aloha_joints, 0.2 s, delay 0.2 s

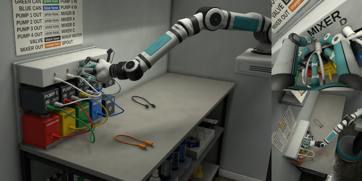R joints -50 74 53 -113 50 -49, 758 554 301, 99 7 -15, -15 -2 -99, 46, tips 0 -28 147, 27 -8 147, 17 24 147, -26 23 148, -26 -9 147. Torso joints 878. Base. Camera -110 1666 641, 45 -84 -29, -88 -48 3
[-0.871, 1.294, 0.925, -1.970, 0.874, -0.848, 0.29, 0.000, -0.028, 0.147, 0.027, -0.008, 0.147, 0.017, 0.024, 0.147, -0.026, 0.023, 0.148, -0.026, -0.009, 0.147, 0.878, 0.000, 0.000, 0.000]

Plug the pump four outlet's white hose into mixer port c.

[-0.871, 1.294, 0.926, -1.973, 0.875, -0.845, 0.25, 0.000, -0.028, 0.147, 0.027, -0.008, 0.147, 0.017, 0.023, 0.147, -0.017, 0.022, 0.147, -0.026, -0.009, 0.147, 0.878, 0.000, 0.000, 0.000]
